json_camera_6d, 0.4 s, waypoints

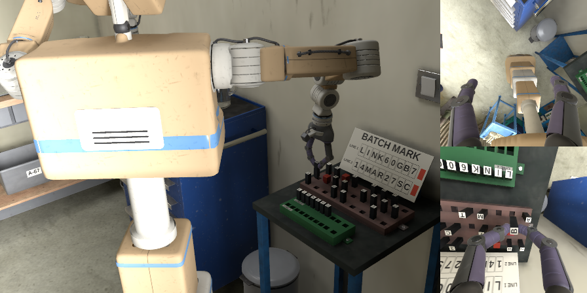R 311 53 1533, 1 86 51, -63 -38 67, 8, tips 0 -12 145, 0 12 146. L -271 -210 1555, 7 90 43, 99 -3 -11, 126, tips 0 75 146, 0 -74 147. Base. Camera 859, -8 -90 -44
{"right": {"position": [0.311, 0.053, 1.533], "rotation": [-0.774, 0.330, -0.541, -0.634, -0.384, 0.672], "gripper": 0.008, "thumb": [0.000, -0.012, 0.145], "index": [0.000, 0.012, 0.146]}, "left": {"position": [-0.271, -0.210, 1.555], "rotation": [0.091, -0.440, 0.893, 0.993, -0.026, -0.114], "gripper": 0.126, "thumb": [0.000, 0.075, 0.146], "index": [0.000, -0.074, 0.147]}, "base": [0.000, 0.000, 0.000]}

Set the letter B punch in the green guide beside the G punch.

{"right": {"position": [0.310, 0.062, 1.471], "rotation": [-0.363, 0.435, -0.824, -0.932, -0.170, 0.321], "gripper": 0.000, "thumb": [0.000, 0.008, 0.135], "index": [0.000, -0.017, 0.130]}, "left": {"position": [-0.271, -0.210, 1.555], "rotation": [0.091, -0.441, 0.893, 0.993, -0.027, -0.114], "gripper": 0.126, "thumb": [0.000, 0.075, 0.146], "index": [0.000, -0.074, 0.147]}, "base": [0.000, 0.000, 0.000]}
